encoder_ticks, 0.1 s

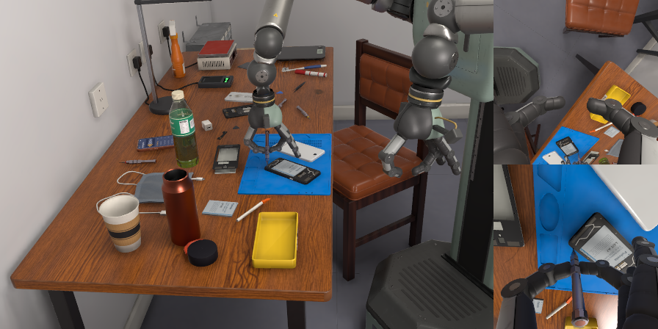R joints 115 30 -134 100 -54 17 -4, 551 -203 60, 1 3 -100, -94 33 0, 5, tips 0 -13 129, 23 81 144, 0 10 131, -23 81 144. L joints 137 55 -123 125 -77 14 -25, 473 287 217, 18 1 -98, 98 -2 18, 26, tips 0 23 129, 23 -102 129, 0 -21 131, -23 -102 129. Torso joints 630. Base. Camera 1066 996 770, -30 -81 -49, -92 39 -8
3359,2388,526,3181,1428,2237,2003,5,0,-13,129,23,81,144,0,10,131,-23,81,144,3605,2675,645,3472,1173,2212,1760,26,0,23,129,23,-102,129,0,-21,131,-23,-102,129,630,0,0,2048

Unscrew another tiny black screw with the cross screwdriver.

3361,2382,514,3175,1435,2253,1677,0,0,8,113,23,82,144,0,-23,99,-23,82,144,3605,2675,645,3472,1173,2213,1760,27,0,24,129,23,-102,129,0,-21,131,-23,-102,129,630,0,0,2048
